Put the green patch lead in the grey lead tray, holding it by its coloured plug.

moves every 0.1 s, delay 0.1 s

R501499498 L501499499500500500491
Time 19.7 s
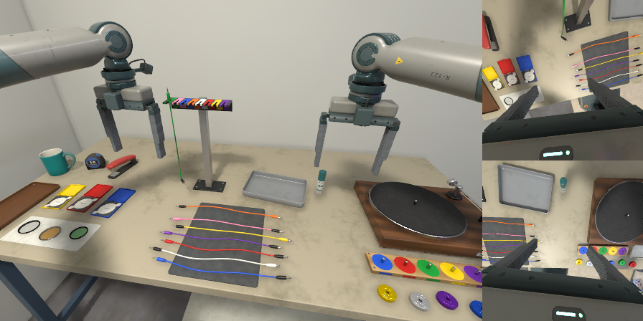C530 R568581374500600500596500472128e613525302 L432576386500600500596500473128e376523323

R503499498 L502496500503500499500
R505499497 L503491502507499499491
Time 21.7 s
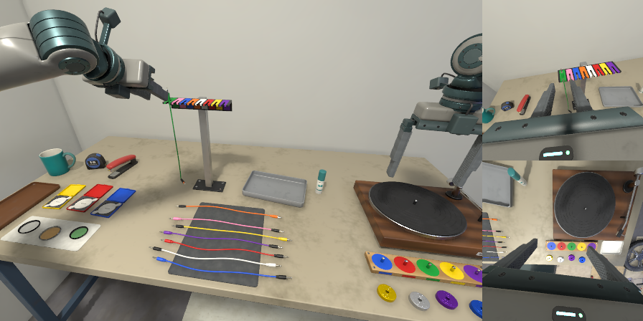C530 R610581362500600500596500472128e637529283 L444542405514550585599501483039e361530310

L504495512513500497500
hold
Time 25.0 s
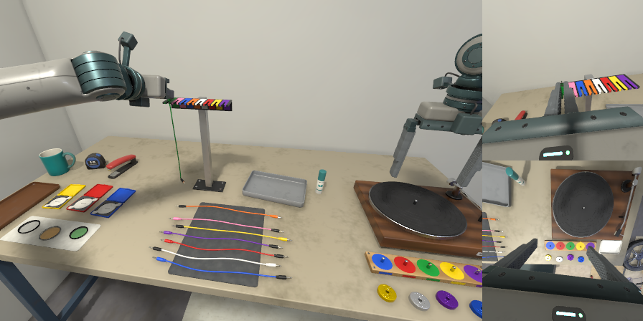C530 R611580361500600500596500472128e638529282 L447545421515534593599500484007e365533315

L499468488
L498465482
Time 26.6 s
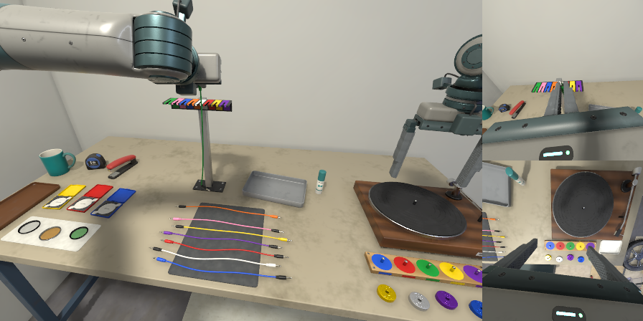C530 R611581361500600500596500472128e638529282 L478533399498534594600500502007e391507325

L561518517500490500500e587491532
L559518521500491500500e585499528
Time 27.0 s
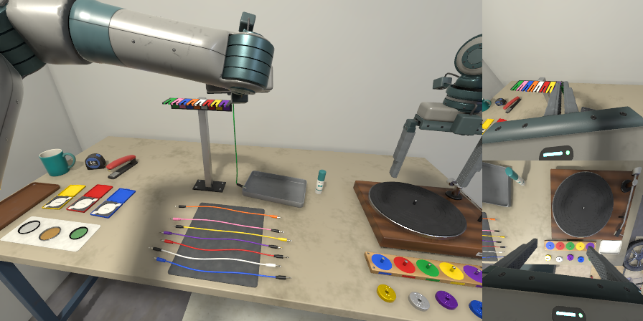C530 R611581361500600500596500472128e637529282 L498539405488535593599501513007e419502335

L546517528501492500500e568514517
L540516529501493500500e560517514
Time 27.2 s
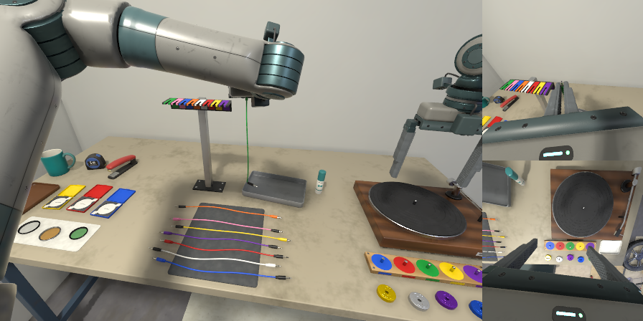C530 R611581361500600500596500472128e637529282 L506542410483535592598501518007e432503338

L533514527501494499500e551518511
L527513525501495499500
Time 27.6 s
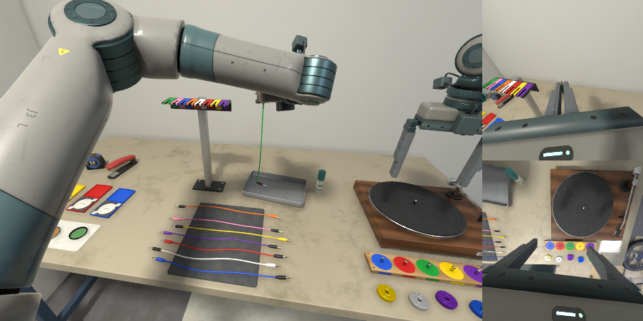C530 R611581361500600500596500472128e637529281 L518547418476534591597500526007e450508342

L511506512
L507504507
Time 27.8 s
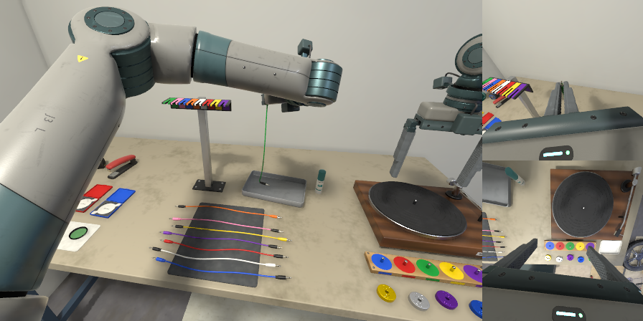C530 R611581361500600500596500472128e637529281 L520548421474534590596500527007e454510343

hold
L500500501
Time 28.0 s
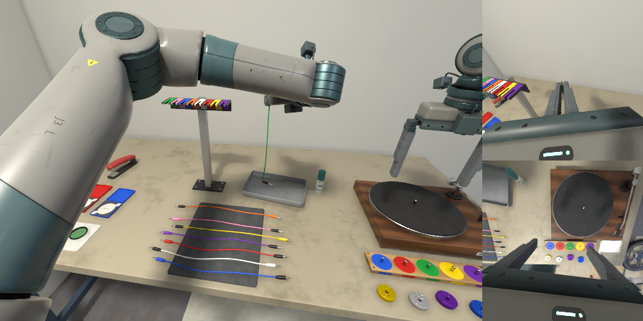C530 R611581361500600500596500472128e637529281 L522549423474534590596500528007e457512343

hold
hold
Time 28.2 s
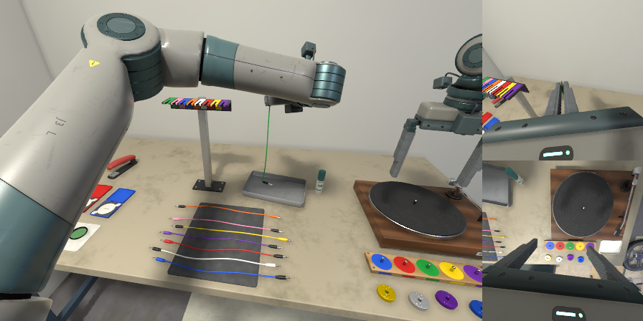C530 R611581361500600500596500472128e637529281 L522549423474534590596500528007e457512343

hold
hold
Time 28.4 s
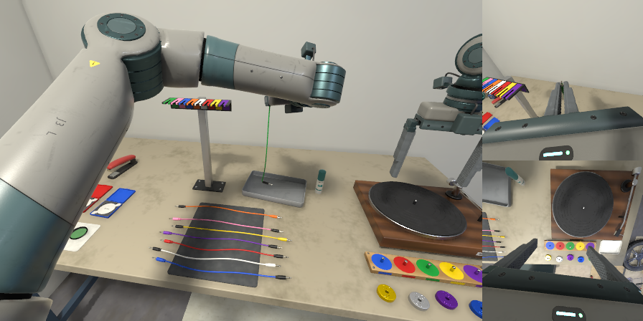C530 R611581361500600500596500472128e637529281 L522549423474534590596500528007e458512343

L498499499
L497499499
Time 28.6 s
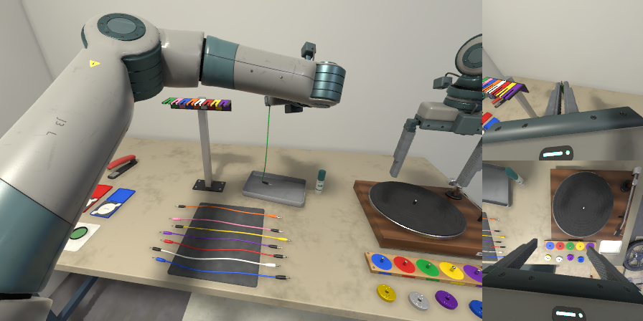C530 R611581361500600500596500472128e637529281 L522550423474534590596500528007e457512343

hold
hold
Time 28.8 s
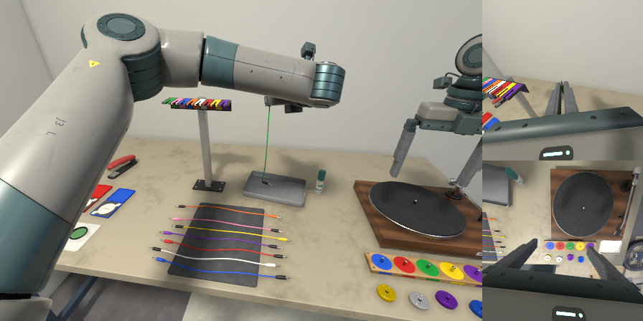C530 R611581361500600500596500472128e637529281 L522550423474534590596500528007e457512343

hold
hold
L498508500
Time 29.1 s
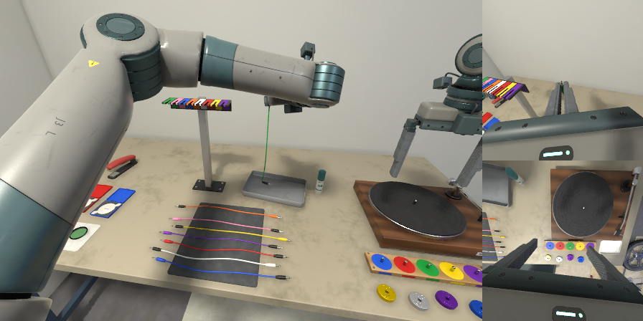C530 R611581361500600500596500472128e637529281 L522550423474534590596500528007e457512344

L499517499
L508528494e514514505
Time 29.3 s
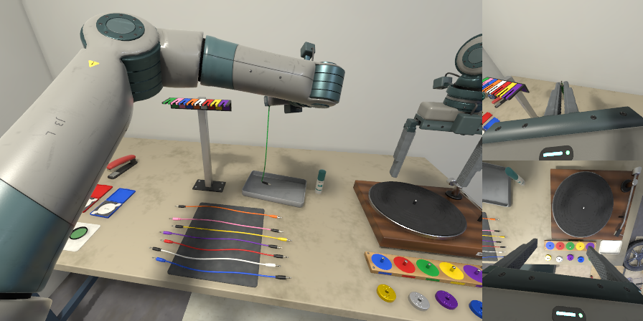C530 R611581361500600500596500472128e637529281 L522550423474534590596500528007e457512344

L519533489
L532535483
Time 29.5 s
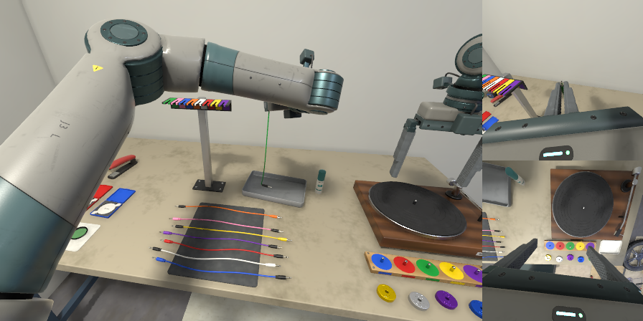C530 R611581361500600500596500472128e638529281 L522554423474534590596500528007e458514345

L540536480500499499500
L542541482497498497500e547529501
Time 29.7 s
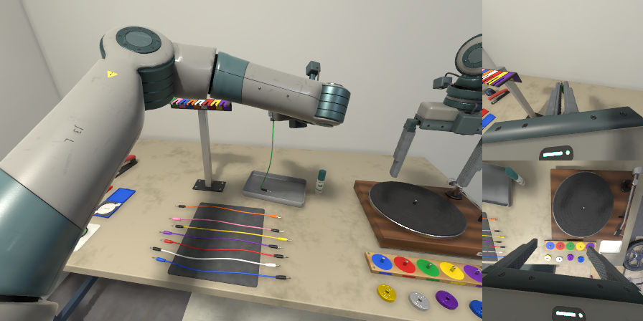C530 R611580361500600500596500472128e637529281 L527560420474534590596500528007e463517345

L541546486494496493500e546534501
L538551494490494490500e542537500
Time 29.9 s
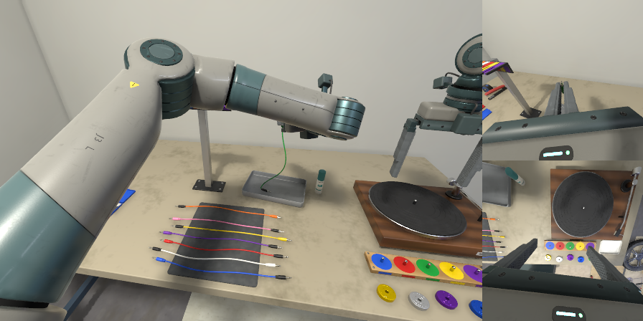C530 R611580361500600500596500472128e637529281 L532565418473534590596500528007e470521345

L535555501487493487500e538542501
L528556511485492485500e532543501
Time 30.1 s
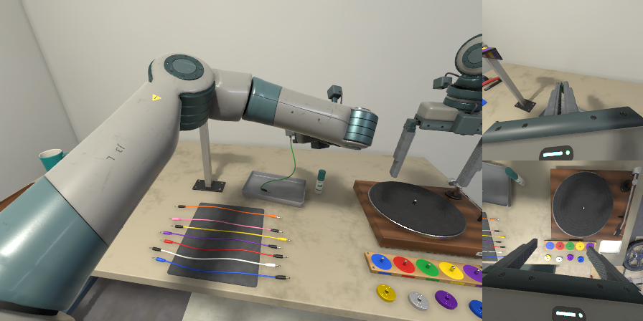C530 R611581361500600500596500472128e637529282 L541575416472541587595497532007e477527345

L520556519484491484500
L508555525484491483500
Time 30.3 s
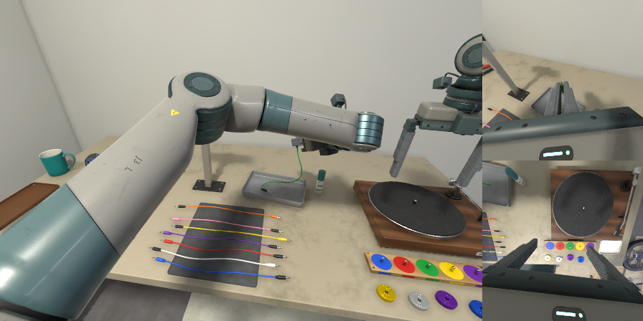C530 R611581361500600500596500472128e637529282 L546584417471550582592492537007e483534345

L496554528484491483500
L485553527485492483500
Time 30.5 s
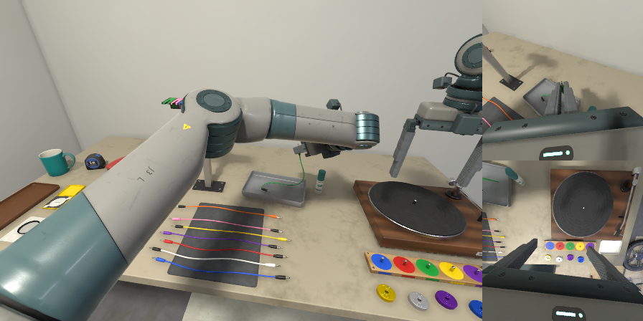C530 R611581361500600500596500472128e637529282 L549593421472560575589488544007e487541346

L476550525485492484500
L471547520486492484500e481528513
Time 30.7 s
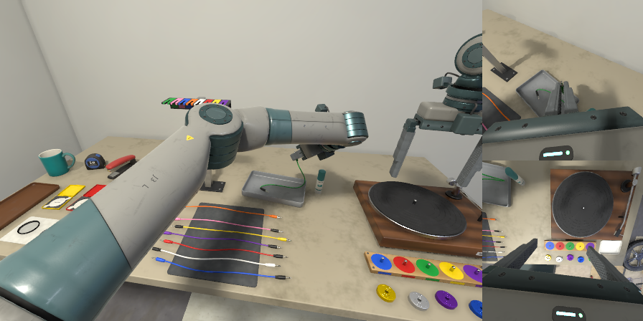C530 R611581361500600500596500472128e637529281 L547602426474569567585484549007e486547347

L469542517487492486500
L469538513488493487500
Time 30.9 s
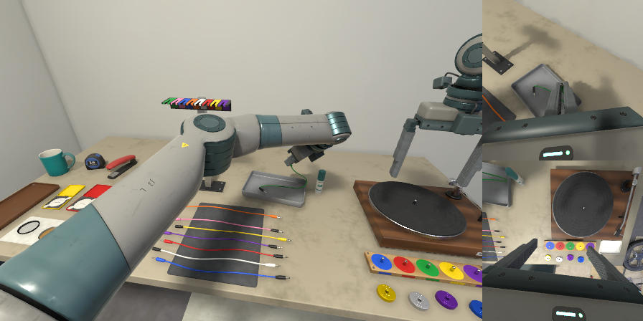C530 R611581361500600500596500472128e637529281 L543611430477577560581481555007e483552349

L470535510489494489500
L472531508491495490500
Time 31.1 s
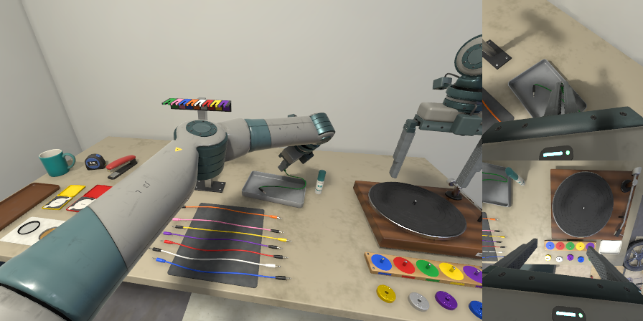C530 R611581361500600500596500472128e637529281 L538618432481582554577479560007e479555351

L474528506492495492500
L477524505493496493500
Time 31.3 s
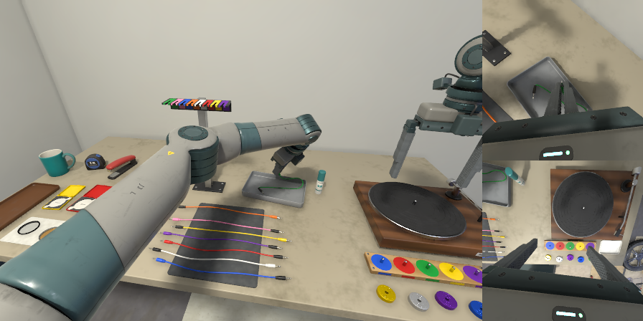C530 R611581361500600500596500472128e637529281 L534623434484586548574478563007e474559352

L478521504494496494500
L482517504495497495500
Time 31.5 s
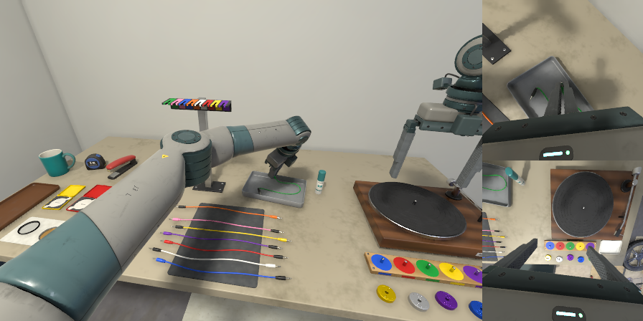C530 R611581361500600500596500472128e638529281 L530628435487589544571478566007e471561353

L484514503496498496500
L489509501
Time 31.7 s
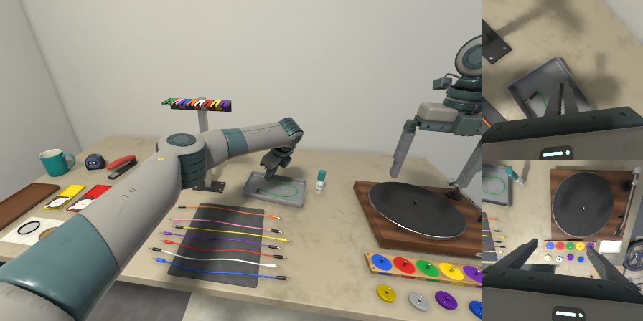C530 R611581361500600500596500472128e638529281 L528630435488590542570478568007e468563354

hold
hold
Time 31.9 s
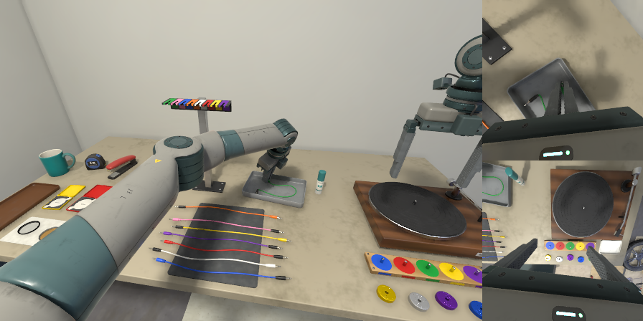C530 R611581361500600500596500472128e638529281 L525633436490591539569478569007e467565354

hold
hold
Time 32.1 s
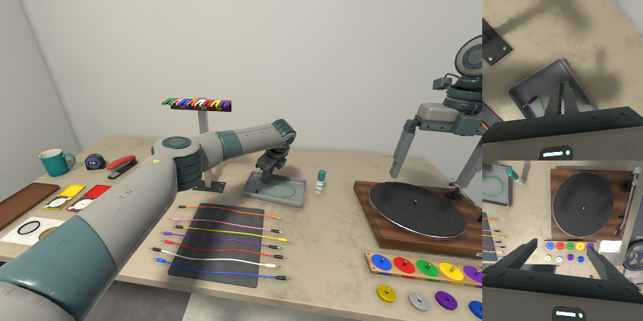C530 R611581361500600500596500472128e638529281 L525633436490592539569478569007e466565355

hold
hold
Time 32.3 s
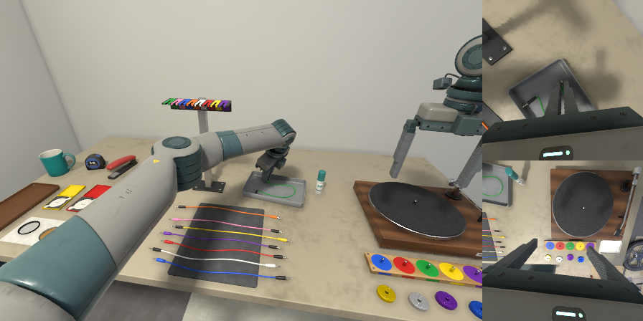C530 R611581361500600500596500472128e638529281 L524633436490592539569478569007e466565355

L499499499500500500510
hold
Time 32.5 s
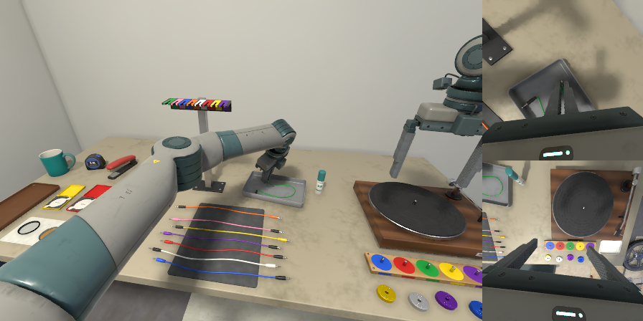C530 R611581361500600500596500472128e638529281 L524634436490592539569478569007e466565355

hold
hold
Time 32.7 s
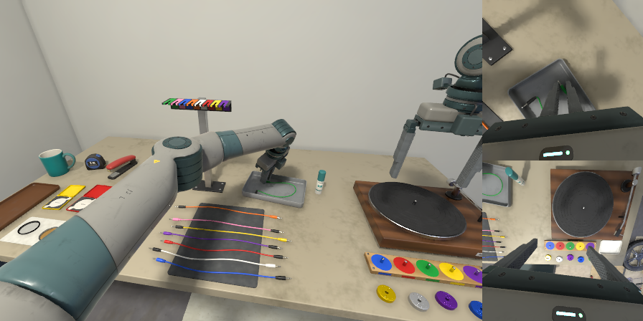C530 R611581361500600500596500472128e638529281 L525634436490592539569478569017e466565355

L498494498
L498484497
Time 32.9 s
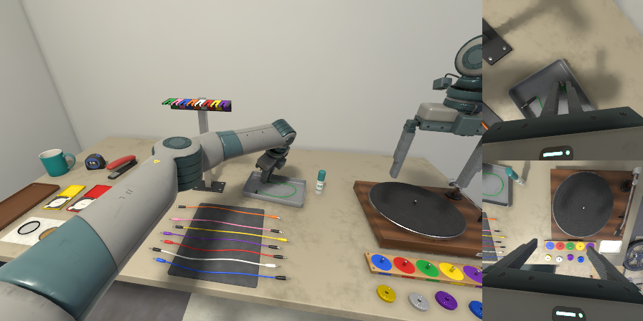C530 R611581361500600500596500472128e638529281 L525634436490592539569478569017e466565354

Re498502502 L498470493500500499507e496482501
L497457486
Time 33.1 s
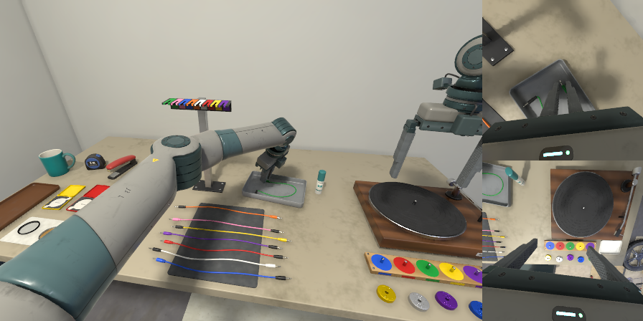C530 R611581361500600500596500472128e638529281 L524631436490592539569478569022e466564355

L497448479500500500540
L495443475500500500540
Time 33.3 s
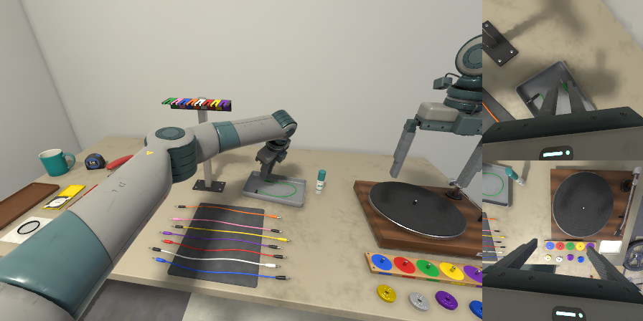C530 R611581361500600500596500472128e637529281 L524624434491592539569477569039e464560355

L496445475500500500540
L496453479500500500540e489473498
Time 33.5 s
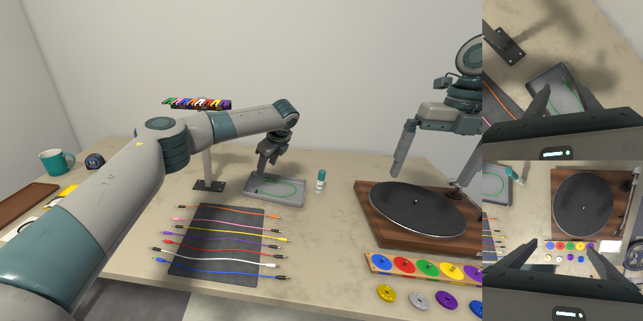C530 R611581361500600500596500472128e637529281 L524617431490591539569477569064e460554355

L497465484500499500534
L498478491
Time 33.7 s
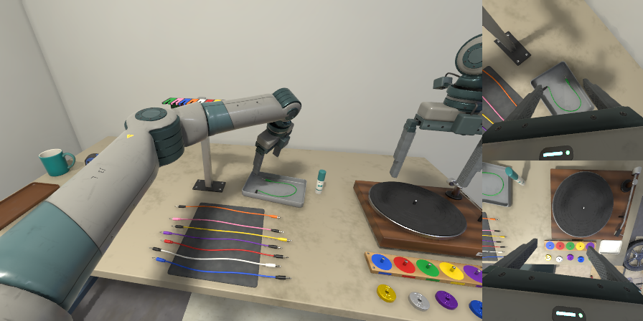C530 R611581361500600500596500472128e638528281 L523607427491591540569477569119e457549355

hold
L498496498499500500500
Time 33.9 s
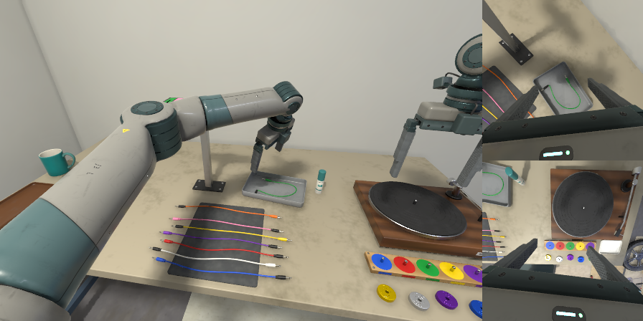C530 R611581361500600500596500472128e637528281 L523603425490591540568477569127e456546355

hold
hold
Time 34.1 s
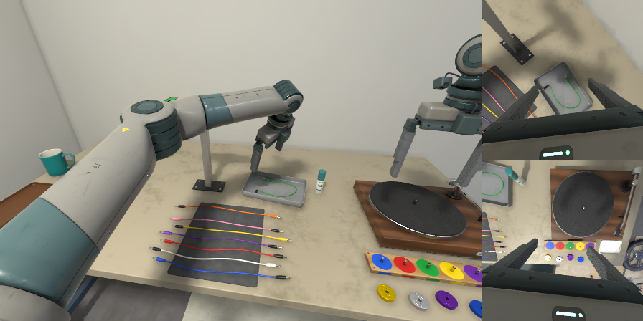C530 R611581361500600500596500472128e637528281 L523603425490591539568477570127e456546355

hold
hold
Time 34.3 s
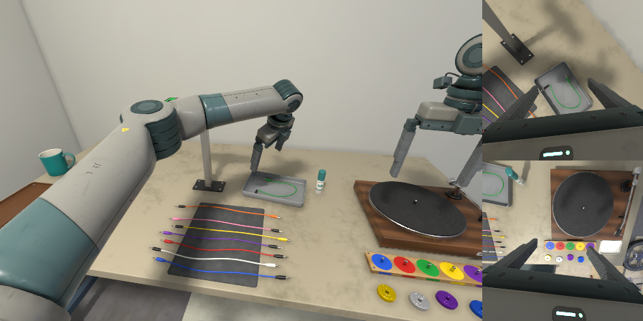C530 R611581361500600500596500472128e637528281 L523603425490592539568478570127e456546355

hold
hold
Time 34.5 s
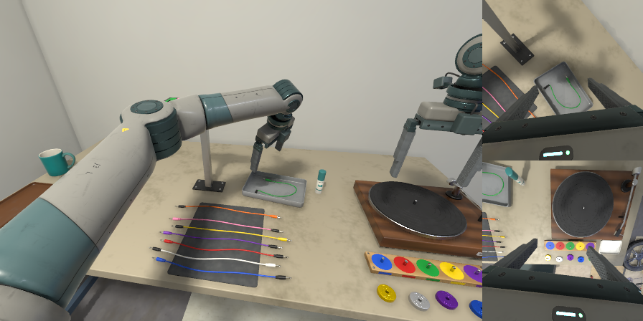C530 R611580361500600500596500472128e637528281 L523603425490592539568478570127e456546355

hold
hold
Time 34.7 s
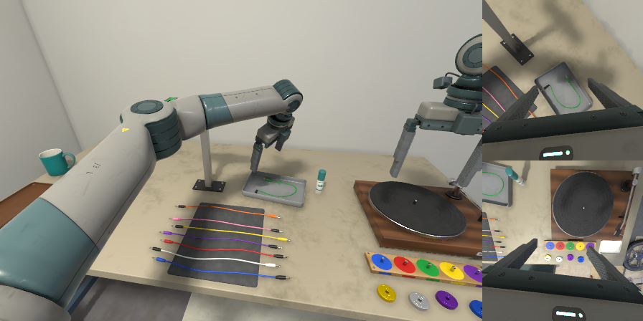C530 R611580361500600500596500472128e637528281 L523603425490592539568478570127e456546355

hold
hold
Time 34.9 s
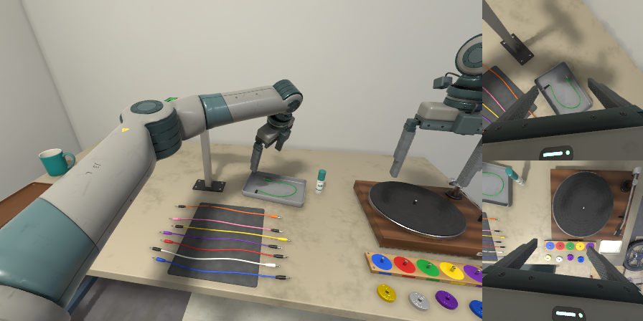C530 R611580361500600500596500472128e637528281 L523603425490592539568478570127e456546355

done
